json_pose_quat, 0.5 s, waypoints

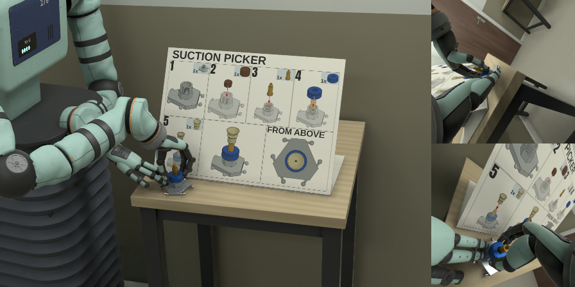R 407 -3 39, 0 0 -100, 58 82 0, 30, tips 13 18 105, 20 61 105, 5 61 105. L 304 6 -15, 10 24 -97, -99 -2 -11, 25, tips 47 -87 63, 22 -121 81, 4 -129 86. Base. Camera 1040 -1273 827, -34 82 -45, 93 36 -5
{"right": {"position": [0.407, -0.003, 0.039], "rotation": [0.002, 0.303, 0.953, -0.001], "gripper": 0.030, "thumb": [0.013, 0.018, 0.105], "index": [0.020, 0.061, 0.105], "middle": [0.005, 0.061, 0.105]}, "left": {"position": [0.304, 0.006, -0.015], "rotation": [0.123, -0.712, 0.690, 0.045], "gripper": 0.025, "thumb": [0.047, -0.087, 0.063], "index": [0.022, -0.121, 0.081], "middle": [0.004, -0.129, 0.086]}, "base": [0.000, 0.000, 0.000]}

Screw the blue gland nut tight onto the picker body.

{"right": {"position": [0.408, -0.003, 0.038], "rotation": [-0.001, 0.106, 0.994, -0.002], "gripper": 0.013, "thumb": [0.013, 0.029, 0.102], "index": [0.019, 0.054, 0.104], "middle": [0.005, 0.053, 0.103]}, "left": {"position": [0.301, 0.009, -0.032], "rotation": [0.093, -0.706, 0.696, 0.091], "gripper": 0.010, "index": [0.027, -0.091, 0.101], "middle": [0.007, -0.115, 0.098]}}
